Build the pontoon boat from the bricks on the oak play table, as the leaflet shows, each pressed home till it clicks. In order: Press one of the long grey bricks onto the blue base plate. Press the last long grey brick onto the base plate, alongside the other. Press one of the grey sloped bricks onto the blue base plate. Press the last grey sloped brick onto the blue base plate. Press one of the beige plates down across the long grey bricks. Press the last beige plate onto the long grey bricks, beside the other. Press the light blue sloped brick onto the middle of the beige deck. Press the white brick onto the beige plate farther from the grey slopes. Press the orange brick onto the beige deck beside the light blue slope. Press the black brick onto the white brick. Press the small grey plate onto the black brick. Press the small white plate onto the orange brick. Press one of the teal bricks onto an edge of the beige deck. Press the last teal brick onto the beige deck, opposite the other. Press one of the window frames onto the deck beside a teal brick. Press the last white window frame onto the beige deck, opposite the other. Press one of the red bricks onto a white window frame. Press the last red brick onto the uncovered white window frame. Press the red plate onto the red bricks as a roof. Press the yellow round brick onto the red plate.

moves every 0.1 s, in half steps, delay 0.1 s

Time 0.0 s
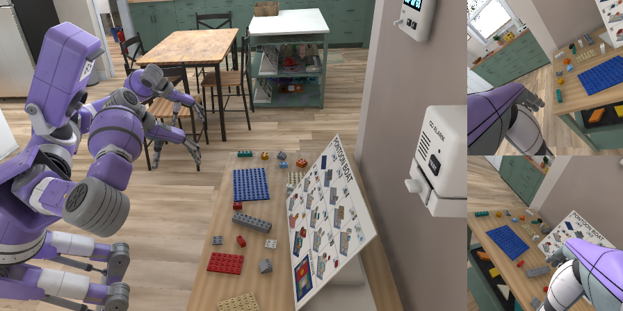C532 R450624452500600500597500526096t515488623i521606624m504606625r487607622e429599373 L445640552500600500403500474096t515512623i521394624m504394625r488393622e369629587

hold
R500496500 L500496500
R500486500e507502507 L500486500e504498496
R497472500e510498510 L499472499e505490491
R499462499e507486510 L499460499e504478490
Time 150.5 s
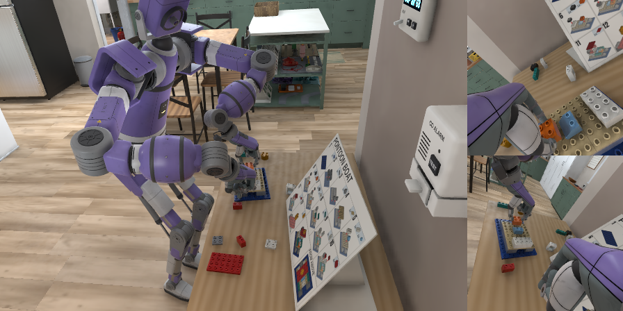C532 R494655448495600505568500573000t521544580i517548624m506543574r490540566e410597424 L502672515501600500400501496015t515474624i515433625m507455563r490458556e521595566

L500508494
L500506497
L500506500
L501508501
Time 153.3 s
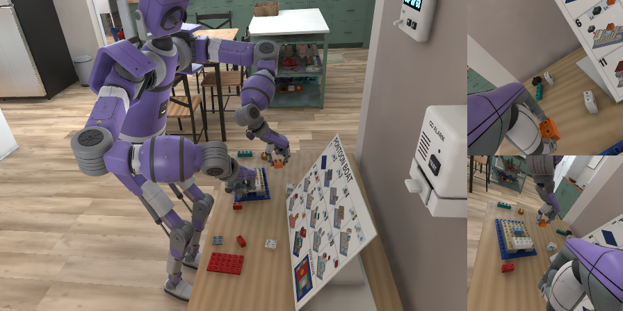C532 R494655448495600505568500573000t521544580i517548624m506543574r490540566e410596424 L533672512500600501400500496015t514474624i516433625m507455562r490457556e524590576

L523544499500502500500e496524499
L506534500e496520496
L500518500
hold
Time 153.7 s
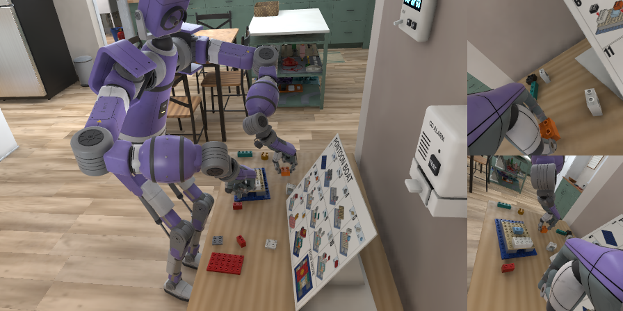C532 R494655448495600505568500573000t521544580i517548624m506543574r490540566e410596424 L536679512500600501400500497015t514474624i516433625m507455562r490457556e523594576

hold
hold
L497512500499498499500
L496524502500496497500
L497528500
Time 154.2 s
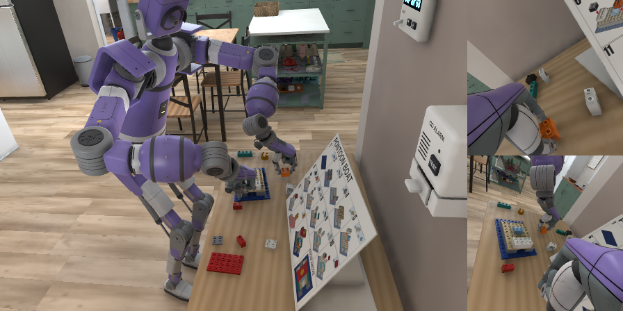C532 R494655448495600505568500573000t521544580i517548624m506543574r490540566e410596424 L536681512501600500400501496015t514474624i516433625m507455562r490457556e523596575

L500522500t502486497i502513497
L500514500t500495499i500504499
Lt500501500i500499500
Lt500501500i500499500
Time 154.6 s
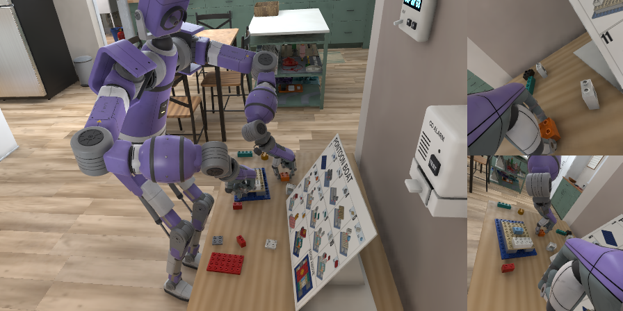C532 R494655448495600505568500573000t521544580i517548624m506543574r490540566e410596424 L536684512501600501400501495016t514475624i515432625m507455562r490457556e522598574

Lt500502500i500499500
Lt500502500i500498500
Lt500506500i500494500m500500502r500501502
Lt501505500m500501506r500501505
Lm500502507r500503506
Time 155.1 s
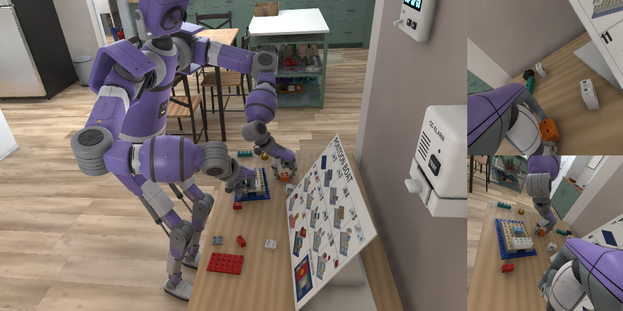C532 R494655448495600505568500573000t521544580i517548624m506543574r490540566e410596424 L536684512501600501400501495025t514481624i515426625m507456565r490458558e522598574

Lm499501507r500502506
L500498500m499500506r500501505
L500490500
L500480500
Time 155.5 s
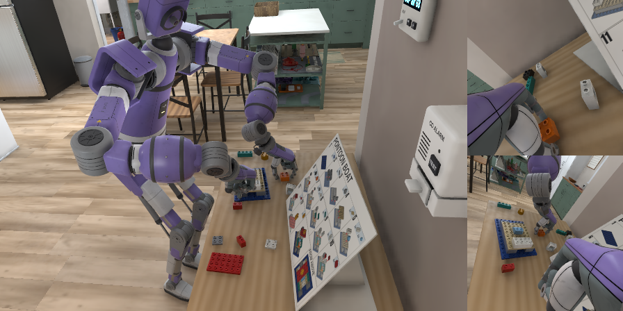C532 R494655448495600505568500573000t521544580i517548624m506543574r490540566e410597424 L535683512501600501400501495026t515482624i515425625m506457573r490460565e522598574

L500468500r500500501e507476504
L501462501e507470504
L501460501
L500464500
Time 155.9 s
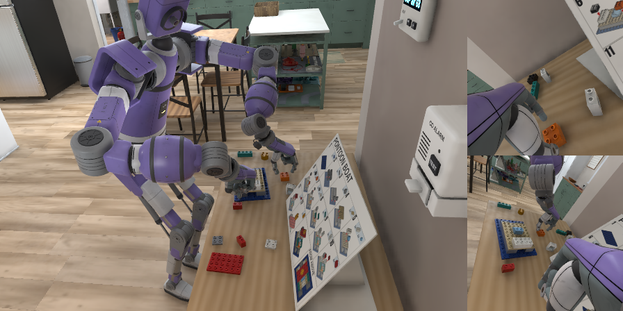C532 R494655448495600505568500573000t521544580i517548624m506543574r490540566e410596424 L536676512502600500400502495026t515482624i515425625m506457574r490460566e524593576

L499478499
hold
hold
hold
L503488503500502503500t500502500i499498500
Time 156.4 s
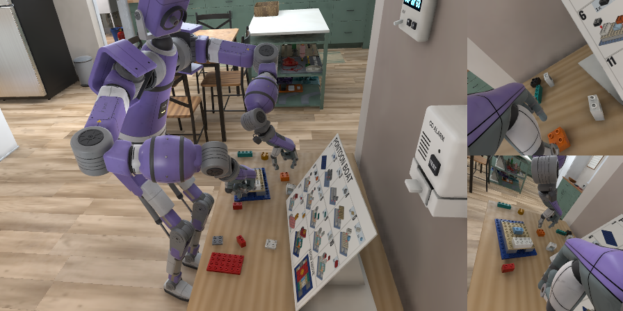C532 R494655448495600505568500573000t521544580i517548624m506543574r490540566e410596424 L535673512501600501400501495026t515482624i515425625m506457574r490460566e524591576

L503478506499504504500
L504490504i500498500
L500512500
hold
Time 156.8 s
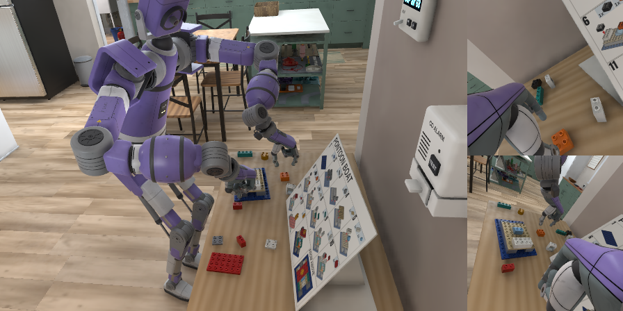C532 R494655448495600505568500573000t521544580i517548624m506543574r490540566e410596424 L536671512500600500400500497029t515484624i515423625m506457574r490460566e525590578

L500506500
hold
hold
L497512500
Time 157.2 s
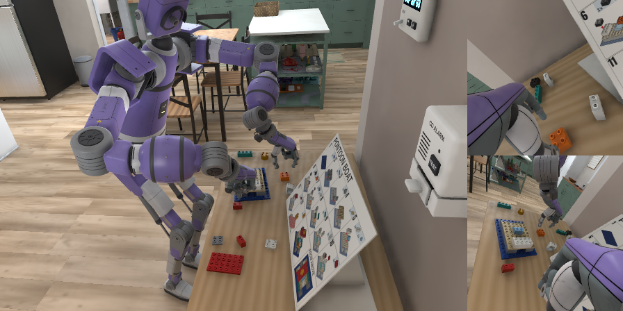C532 R494655448495600505568500573000t521544580i517548624m506543574r490540566e410596424 L536673512499600500400499497029t515484624i515423625m506457574r490460566e524591578

L497526500
L497536500499500499500e495518490
L500538500
L500534500
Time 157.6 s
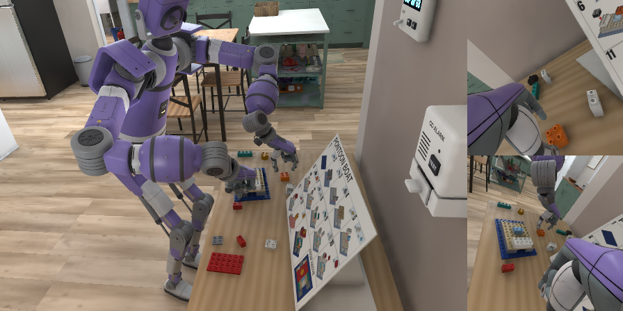C532 R494655448495600505568500573000t521544580i517548624m506543574r490540566e410596424 L535678512500600500400500497029t515484624i515423625m506457574r490460566e524595577

L500526500
L500514500
hold
hold
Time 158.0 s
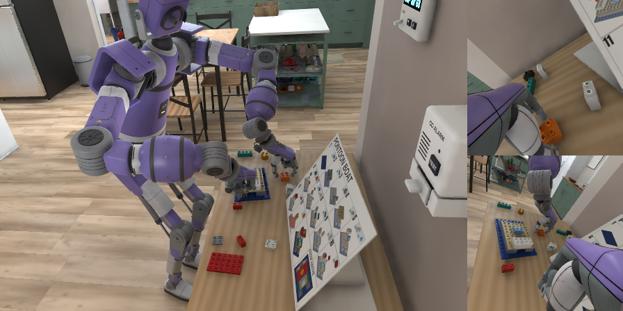C532 R494655448495600505568500573000t521544580i517548624m506543574r490540566e410596424 L536683512500600499400500497029t515484624i515423625m506457574r490460566e523597576

Lt500497500i500503500
Lt500494500i500505500
Li500505500
Lt500495500i500505500
Lt500496500i499505500
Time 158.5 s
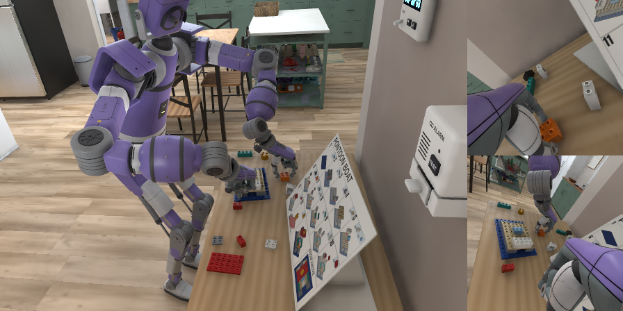C532 R494655448495600505568500573000t521544580i517548624m506543574r490540566e410596424 L536683512500600499400500497020t515478624i515428625m506457574r490460566e523597576

Lt500496500i499505500
Lt500496500i500505500
Lt500499500
Lt500494498i501507498r500500499
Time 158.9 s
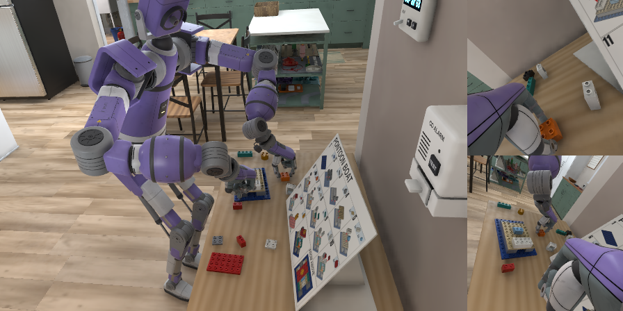C532 R494655448495600505568500573000t521544580i517548624m506543574r490540566e410596424 L536683512500600499400500497016t515475625i515431626m506457574r490460566e523597576

Lt501488497i502513497m500500497r500500497
Lt501482495i502517495
Lm500500497r500500497
Lt502482495m500500497r500500497
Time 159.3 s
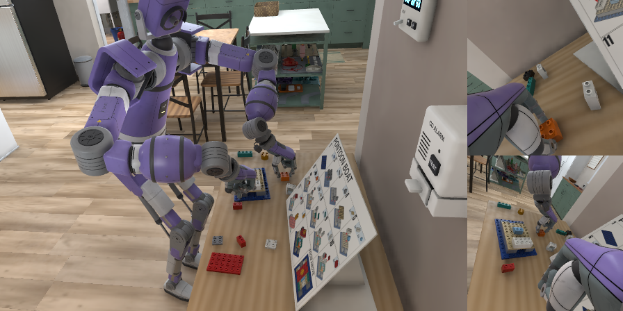C532 R494655448495600505568500573000t521544580i517548624m506543574r490540566e410596424 L536683512500600499400500497014t515474624i515433625m506457571r490460563e523597576

Lm500500497
Li503517495m500500497r500500497
L500498500
L500482500m500500497r500499497
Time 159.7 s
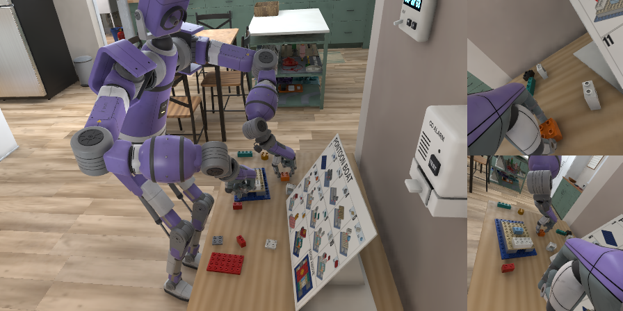C532 R494655448495600505568500573000t521544580i517548624m506543574r490540566e410596424 L536683512500600499400500497014t515474624i515433625m506457567r490460560e523597576

L496462502
L476444508501496501500m500500497r500499498e509464505
L452434513503492500500e509460502
L431430510500492500500m500499499r500499499e504468498
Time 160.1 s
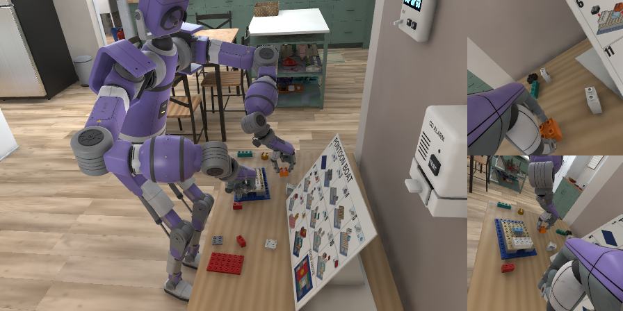C532 R494655448495600505568500573000t521544580i517548624m506543574r490540566e410597424 L531672514500600500400500494014t515474624i516433625m506457564r490458557e524591577

L418438506497492500500e501480490
L407466504497498500500e495498473
L400496503500504500500e490518461
L412518501503506500500e486530457
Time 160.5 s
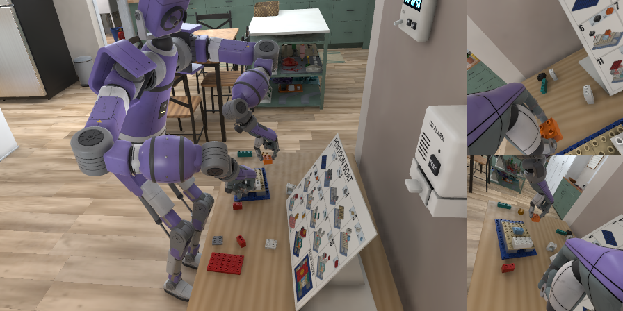C532 R494655448495600505568500573000t521544580i517548624m506543574r490540566e410597424 L512664515501600498400501493014t515474624i516433625m506456563r490458556e524590573

L431534501504506501500e486534462
L460536502
L486534501
L499520499
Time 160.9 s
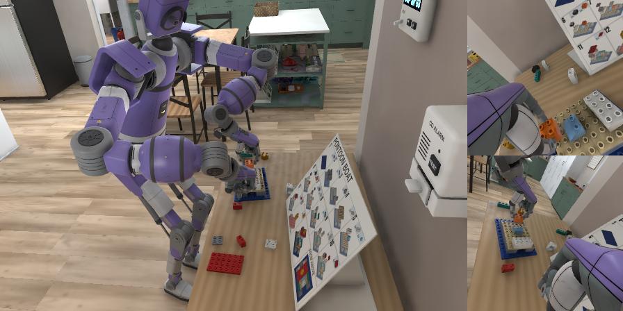C532 R494655448495600505568500573000t521544580i517548624m506543574r490540566e410597424 L502670515501600499400500495014t515474624i516433625m506456563r490458556e521596568

L500508500500502500500
hold
hold
L503504497500498500500t503483496m500499499r500499499
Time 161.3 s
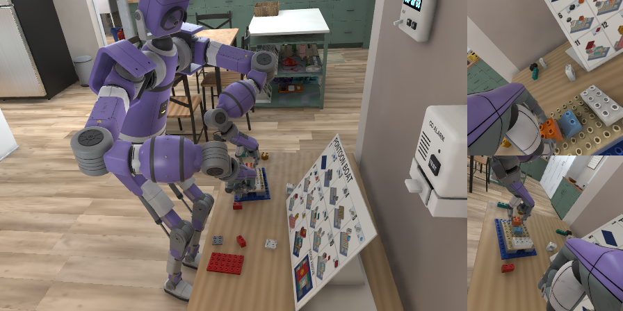C532 R494655448495600505568500573000t521544580i517548624m506543574r490540566e410597424 L502672515500600499400500496014t515474624i516433625m506456563r490458556e521596568

L503508494501496499500
L500508494
L500506497
L500506500
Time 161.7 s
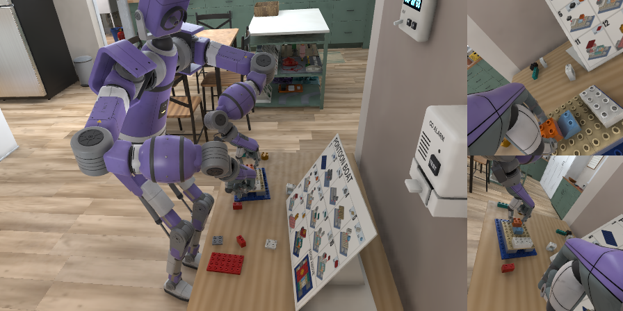C532 R494655448495600505568500573000t521544580i517548624m506543574r490540566e410597424 L503673514501600500400501494015t516474624i516433625m506455562r490457555e520598567

L500508500
L500512500
L500516500
L500522500
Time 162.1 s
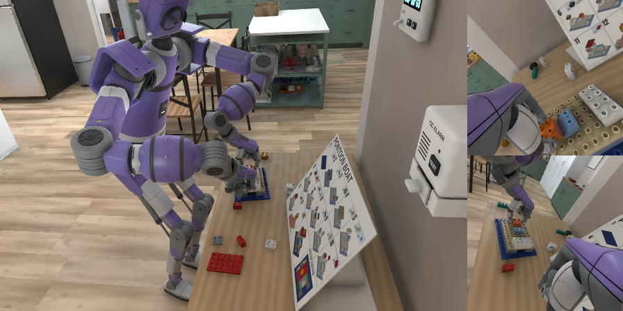C532 R494655448495600505568500573000t521544580i517548624m506543574r490540566e410597424 L503674514501600500400501495015t515474624i516433625m506455562r490457555e520598567

L500526500
Lt501483495
hold
hold
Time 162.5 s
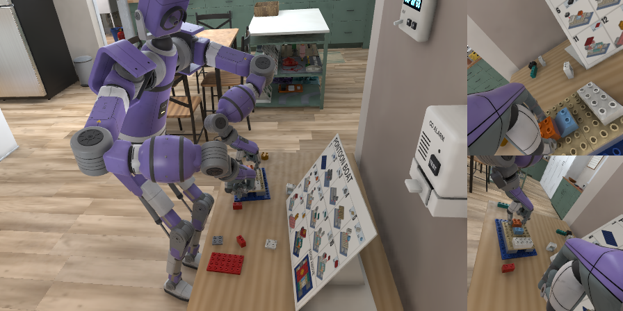C532 R494655448495600505568500573000t521544580i517548624m506543574r490540566e410597424 L503676514501600500400501494015t515474624i516433625m506455562r490457555e520599567

L499502501
L499490501e501490496
L500484500
L500484500
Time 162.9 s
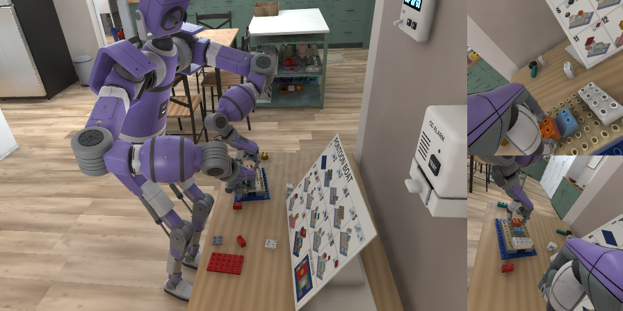C532 R494655448495600505568500573000t521544580i517548624m506543574r490540566e410597424 L502674514501600500400501495015t515474624i516433625m506455562r490457555e520598566

L500490500
hold
hold
hold
L501484501
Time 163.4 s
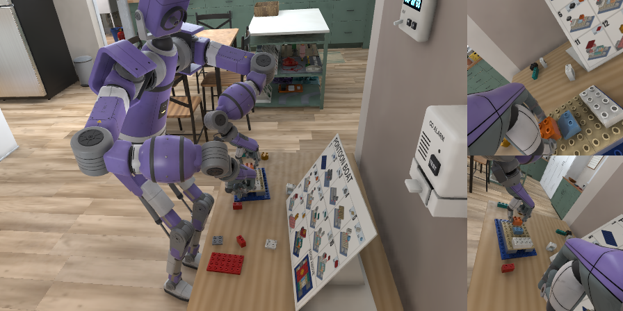C532 R494655448495600505568500573000t521544580i517548624m506543574r490540566e410597424 L502673514501600500400501495015t515474624i516433625m506455562r490457555e520597566

L507466501
L535458503501496499500
L565464506503494500500e515458531
L586482504503496500500e513464533
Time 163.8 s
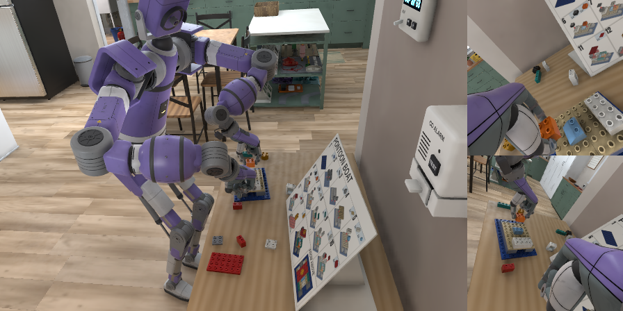C532 R494655448495600505568500573000t521544580i517548624m506543574r490540566e410597424 L509666515501600501400502492015t515474624i516433625m506455562r490457555e523591570

L599502496504498498500e510476528
L595526492504502498500e505496518
L586540490501506499500e502510513
L570548492497506497500e499520510
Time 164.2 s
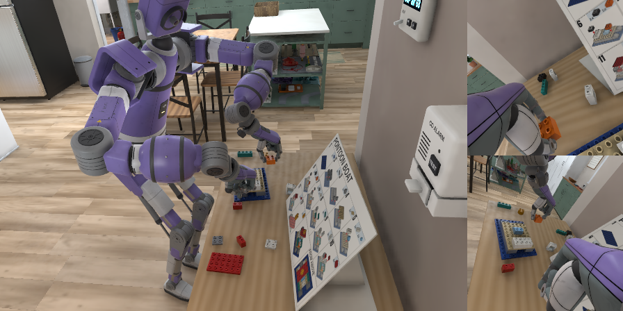C532 R494655448495600505568500573000t521544580i517548624m506543574r490540566e410597424 L527668514502600504400502493015t515474624i516433625m506455562r490457555e524589575

L548548495e496524502
L524542498
L506534500
L500520500
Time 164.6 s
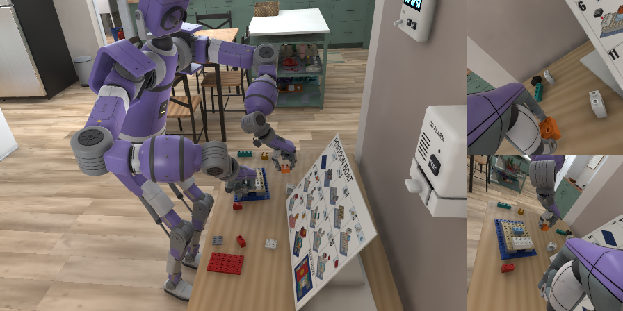C532 R494655448495600505568500573000t521544580i517548624m506543574r490540566e410596424 L536677512503600502400503495015t515474624i516433625m506455562r490457555e523594575

hold
hold
hold
L497512497507500498500
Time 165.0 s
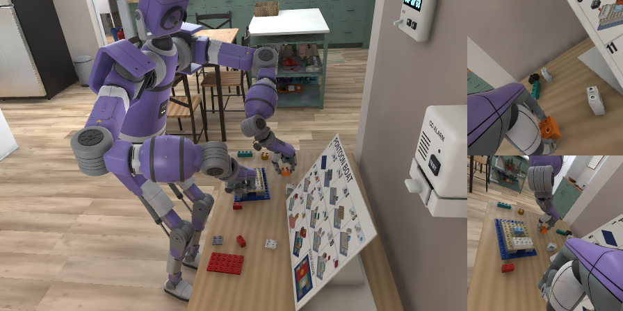C532 R494655448495600505568500573000t521544580i517548624m506543574r490540566e410596424 L536679512503600502400503495015t515474624i516433625m506455562r490457555e523595575

L496524496513498498500
L496526496
L499522499504498501500t501487497i501513496
L500514500t500496499i500504499
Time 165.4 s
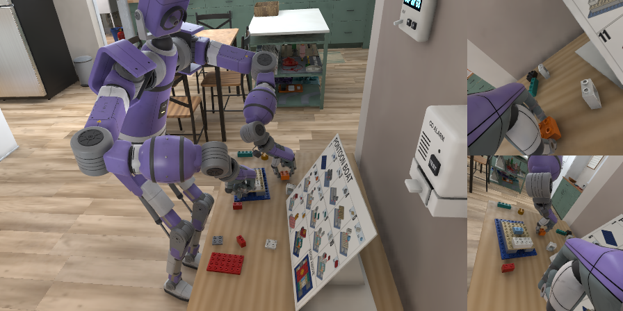C532 R494655448495600505568500573000t521544580i517548624m506543574r490540566e410596424 L535684512503600508400504494015t515474624i516433625m506455562r490457555e521598570

L500506500500500500500t500501500i500499500
Lt500501500i501499500
Lt501502500i501499500
Lt500503500i500499500
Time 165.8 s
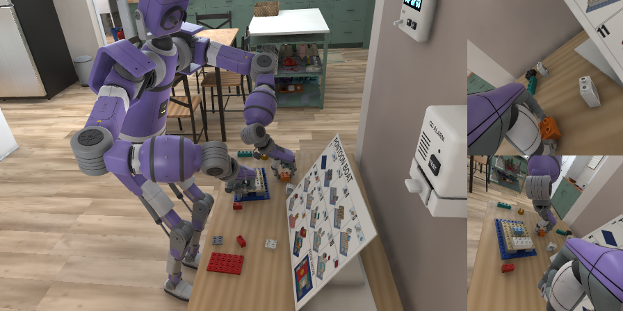C532 R494655448495600505568500573000t521544580i517548624m506543574r490540566e410596424 L535684512503600508400504494017t515475624i516430625m506455562r490457555e521599570

Lt500507500i500495500m500501502r500501502
Lt500508501i499494500m500501505r500501505
Lt501509501m500500506r500501506
Lt501508501i500499500m500500506r500501505
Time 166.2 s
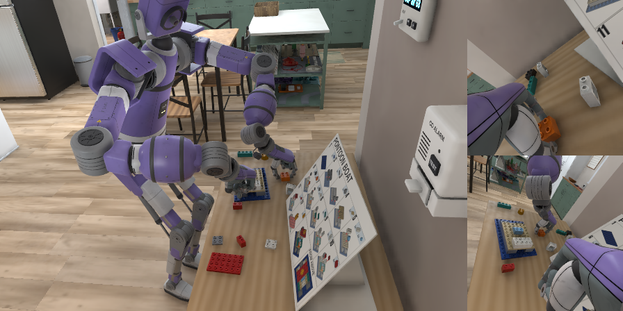C532 R494655448495600505568500573000t521544580i517548624m506543574r490540566e410596424 L535684512503600508400504494024t514480624i515425625m506456567r490458560e521599570

L499500501t501507501m500500506r500501505
L499492501t501506501m500501505r500502504
L500482500r500501503
L501470499t500498500
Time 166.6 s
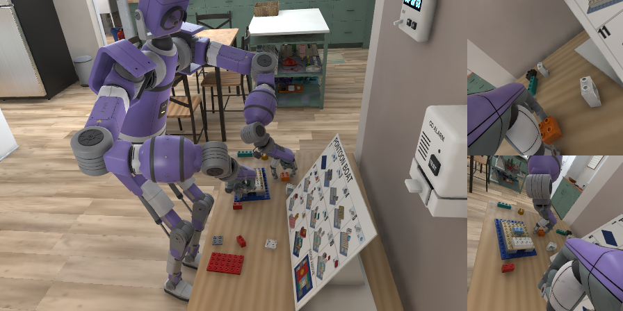C532 R494655448495600505568500573000t521544580i517548624m506543574r490540566e410596424 L535683512503600508400504494031t515487625i515425626m506457574r490460565e522598571

L501462499t500496500
L500458500t500496500
L500464500
L500478500
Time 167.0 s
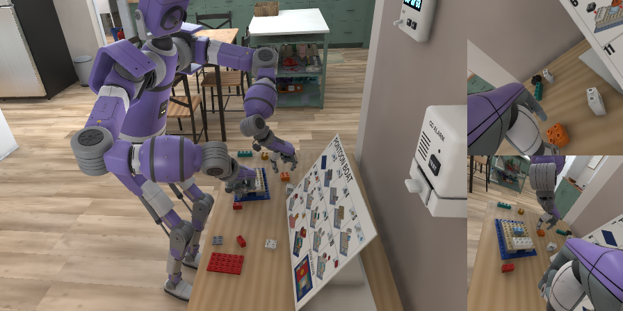C532 R494655448495600505568500573000t521544580i517548624m506543574r490540566e410596424 L535674512504600508400504494027t516483625i516425626m506457574r490460566e523593573

L500492500
hold
hold
L503486500492504503500t499501500i499498500
L504476501485506505500
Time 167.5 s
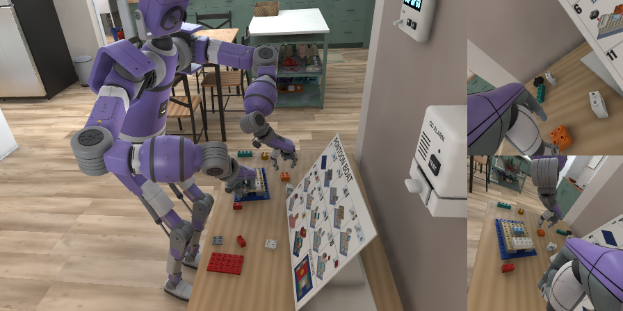C532 R494655448495600505568500573000t521544580i517548624m506543574r490540566e410596424 L535673512503600508400504494027t516483625i515425626m506457574r490460566e524592574

L506488503487504505500
L501510501493502505500
L500514500
hold
